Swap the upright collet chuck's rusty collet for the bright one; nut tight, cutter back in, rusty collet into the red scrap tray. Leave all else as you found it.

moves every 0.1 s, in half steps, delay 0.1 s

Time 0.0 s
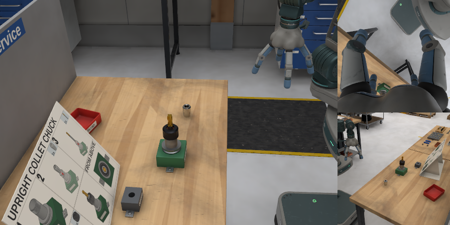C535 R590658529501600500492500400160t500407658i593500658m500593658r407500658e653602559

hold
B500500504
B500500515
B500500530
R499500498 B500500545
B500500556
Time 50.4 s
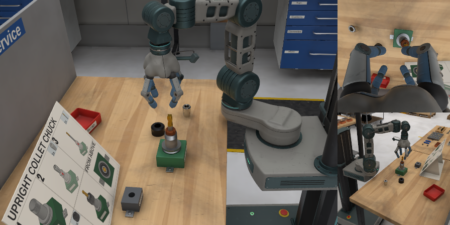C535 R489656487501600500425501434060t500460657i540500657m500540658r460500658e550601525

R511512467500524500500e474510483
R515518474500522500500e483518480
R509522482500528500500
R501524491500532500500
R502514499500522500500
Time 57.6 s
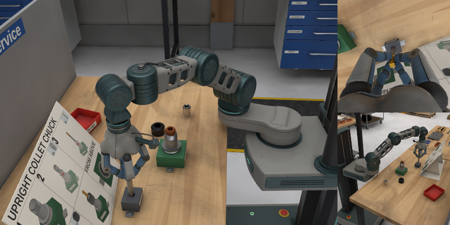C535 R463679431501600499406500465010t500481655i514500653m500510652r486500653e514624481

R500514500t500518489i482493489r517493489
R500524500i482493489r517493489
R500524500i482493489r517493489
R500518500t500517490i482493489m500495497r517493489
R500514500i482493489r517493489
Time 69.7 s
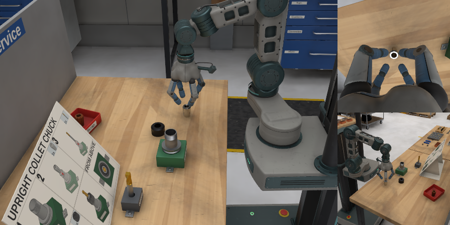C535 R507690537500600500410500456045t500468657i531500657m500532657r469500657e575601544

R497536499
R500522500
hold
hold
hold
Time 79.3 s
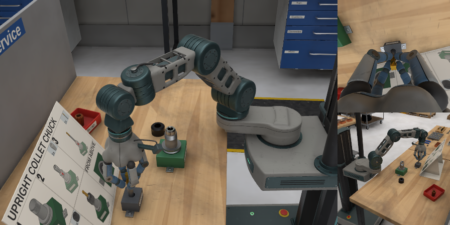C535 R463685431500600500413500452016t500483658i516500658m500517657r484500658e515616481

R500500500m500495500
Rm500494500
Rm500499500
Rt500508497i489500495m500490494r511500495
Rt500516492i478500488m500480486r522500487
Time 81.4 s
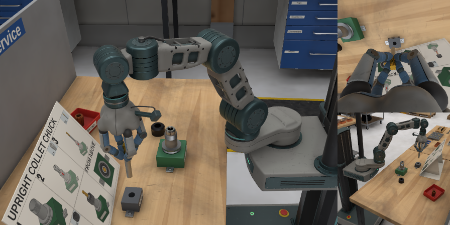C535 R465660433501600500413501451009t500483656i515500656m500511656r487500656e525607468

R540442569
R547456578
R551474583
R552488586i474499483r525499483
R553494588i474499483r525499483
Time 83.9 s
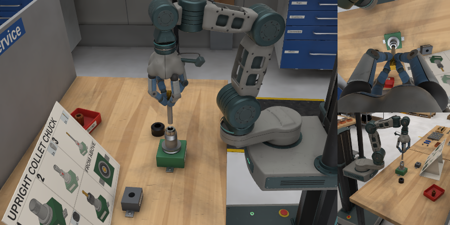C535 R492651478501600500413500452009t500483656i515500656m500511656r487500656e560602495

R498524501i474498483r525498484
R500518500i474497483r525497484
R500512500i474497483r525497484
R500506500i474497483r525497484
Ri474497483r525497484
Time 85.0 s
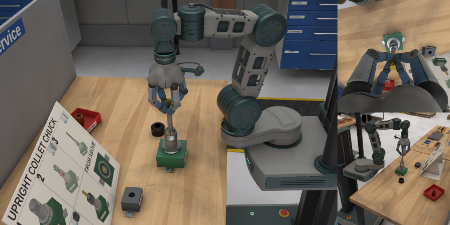C535 R492658478501600500413500451009t500483656i515500656m500511656r487500656e562602494

R500542500i474497483r525497484
R501540502i474497483r525497484
R501536502i474497483r525497484
R500526500i474497483r525497484
R500514500i474497483r525497484
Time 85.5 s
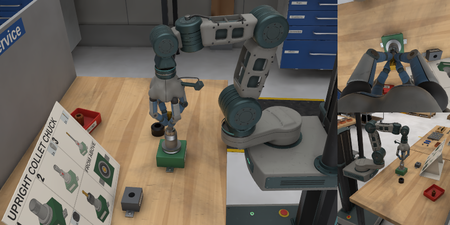C535 R492670478501600500413501451009t500483656i515500656m500511656r487500656e563602492

R500506500i474497483r525497484
Ri474497483r525497484
Ri474497483r525497484
Rt500518490i474497483r525497484
R500500500i474497483r525497484
Ri474497482r525497484
Ri474497482r525497484
Ri474497482r525497484
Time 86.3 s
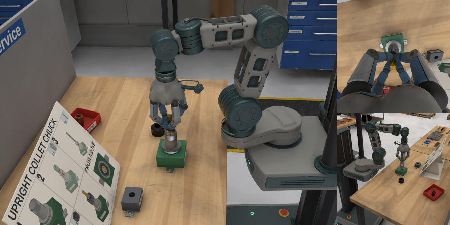C535 R492672478501600500413500452009t500483656i515500656m500511656r487500656e563602492

Ri474497483r525497484
Ri474497483r525496484
Ri474497483r525496484
Ri474496483r525496484
Rt500516491i477497486m500479486r521497487
R500500500500498500500t500507497i490499495m500491495r509499495
R500502500500494500500t500499500i501500500m500501500r499500500
R499502503500492500500t500497500i503500500m500503500r497500500
R501502502500492500500t500495500i505500500m500505500r496500500
R500496500500484500500t500485500i515500500m500520500r483500500
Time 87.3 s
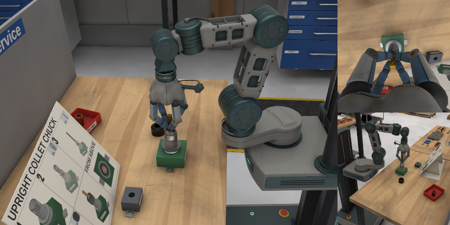C535 R492672478501600500415500448014t500480657i517500657m500514657r485500656e562602492

R500486500500472500500t500477500i525500500m500528500r475500501
R500474500500466500500t500483501i520500501m500523501r479500501
R503466501500464500500m500513500
R503452501500464500500r495500500
R501438504500464500500
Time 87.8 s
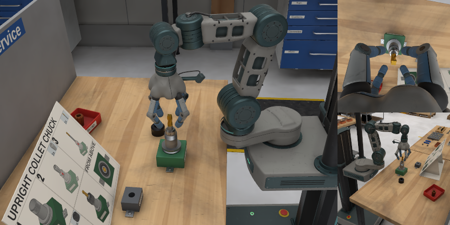C535 R492665478501600500432500427061t500459658i540500657m500540657r461500657e562603494

R494444523500464500500
R485462547500464500500
R478482563499464498500e483498518
R475494568499466498500
R473502569500466500500
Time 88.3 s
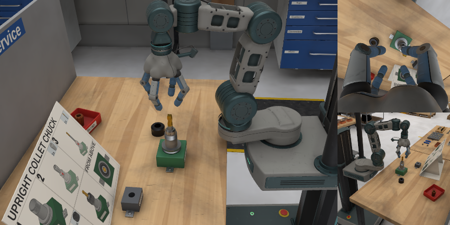C535 R489655488501600500460500408062t500459658i540500657m500540657r460500657e560602499

R473508573501464502500
R474516571500464500500
R477524566500464500500e480496557
R480538557500466500500e486496563
R484554551501466502500
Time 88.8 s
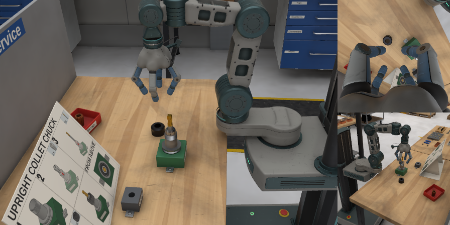C535 R482659506501600500493500400062t500459658i540500657m500540657r460500657e554601508

R489566531501464502500
R493572517501464502500
R497574509501466502500
R501574502503466501500
R501572497503464501500
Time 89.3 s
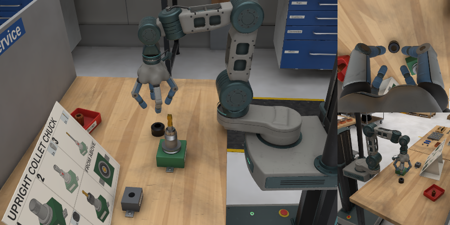C535 R480678513501600500526500403062t500459658i540500657m500540657r460500657e551601515

R500568500500464500500
R501552502500466500500
R500536500501466502500
R501518497501476502500
R500506500
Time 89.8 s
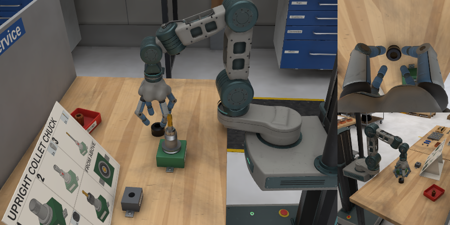C535 R480692513500600501555501417062t500459658i540500657m500540657r460500657e547601517

hold
hold
hold
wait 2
R499522498
R499542498
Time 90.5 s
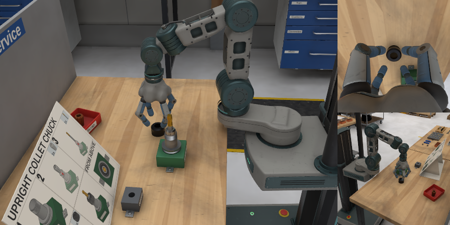C535 R480693513500600501556501417062t500459658i540500657m500540657r460500657e547601517

R499548498
R501544497
R501526497
hold
hold
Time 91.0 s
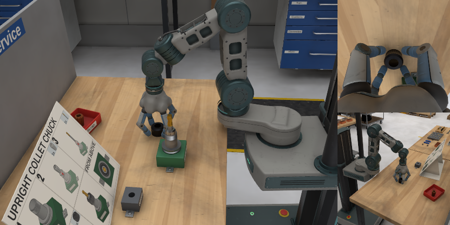C535 R480703512500600501556501417062t500459658i540500657m500540657r460500657e542601516

hold
Rt500506500i495500500m500495500r505500500
hold
Rt500506500i495500500
Rt500506500i495500500m500496500r505500500
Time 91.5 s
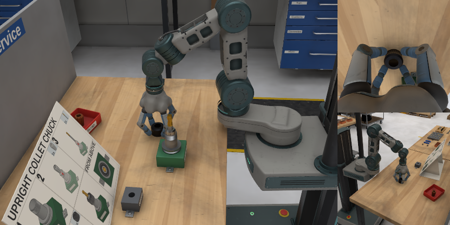C535 R480703512500600501556501417053t500464658i537500657m500537657r464500657e542601516

Rt500506500i495500500m500496500r505500500
Rt500501499i495500500m500496500
R500500500i499500500m500496500r505500500
Rt500507497i492500497m500492497r508500497
Rt500518493i477500489m500478490r523500490
Rt500527488i463500480m500465481r535500480
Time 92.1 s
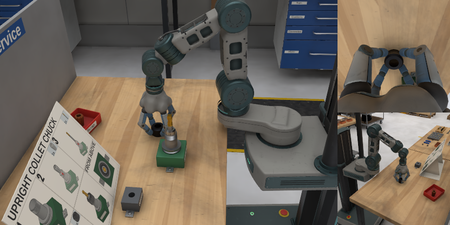C535 R480703512500600501556501417045t500468657i533500658m500533657r468500658e542601516

R500498500500498500500t500527487i461500478m500462479r538500478
R500482500498484501500
R500460500498470501500m500463479
R500438500500464500500
R500422500500464500500
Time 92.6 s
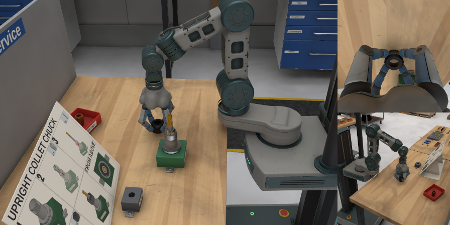C535 R480697512500600500568500427042t500470656i531500657m500531657r470500657e545601517

R500414500500462500500
R501412502500462500500
R500412500500462500500
R499412498501464497500
R501412491501464497500
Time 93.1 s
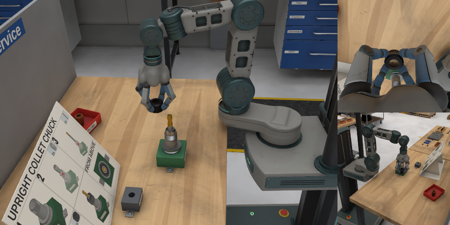C535 R480674512499600500589501455042t500470656i531500657m500531657r470500657e552601520

R505416484500464500500
R511432476500468500500
R513448467499472498500e498500507
R512458459500474500500e495500512
R519466448500470500500
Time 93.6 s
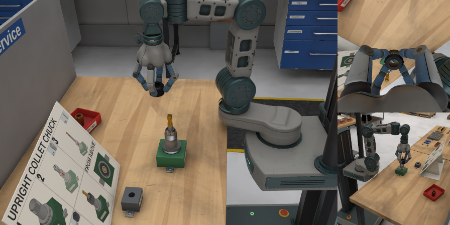C535 R482656506500600500599500483042t500470656i531500657m500531657r470500657e553601521

R527474431500466500500
R531486417500464500500
R531496417500464500500
R530502422500464500500
R527508427499462498500
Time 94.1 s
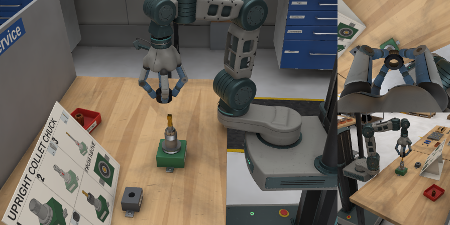C535 R490651487499600500599501515042t500470656i531500657m500531657r470500657e553601520

R518518450499462498500
R508526479500466500500
R503518495500480500500
R501506497500492500500
hold
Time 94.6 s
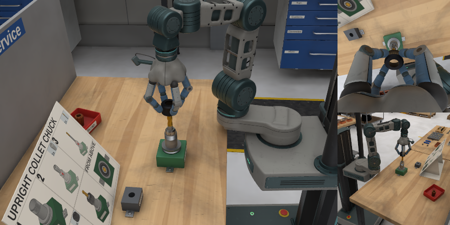C535 R493656478500600500591500541042t500470656i531500657m500531657r470500657e552601518

hold
R498522501t500525488m500463478e515502487
R498544501e508502498
R500554500e498500513
R499556504e494498514
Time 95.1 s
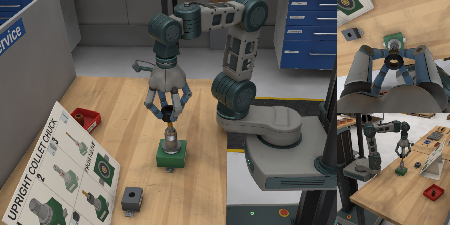C535 R493662477500600500591500542042t500470656i531500657m500531657r470500657e553601517

R501556502e495498510
R501552497
R501536502
R501522502
R500516500
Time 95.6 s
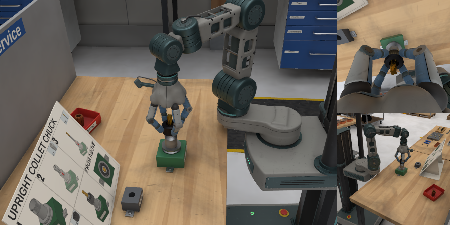C535 R493675478500600500591500542042t500470656i531500657m500531657r470500657e551601519

R500514500
R500508500
hold
hold
R500502500500522500500
R500502500500548500500
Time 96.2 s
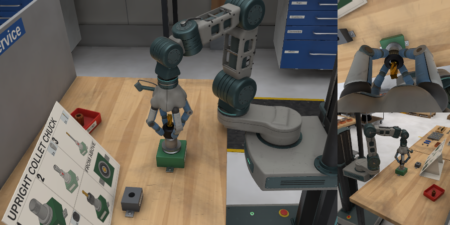C535 R493677477500600500591500542042t500470656i531500657m500531657r469500657e551601519

R500502500500578500500
R500502500500600500500
R500502500499608498500
R500502500499610498500t500525489i462499478m501463478r537499477
R500502500500612500500
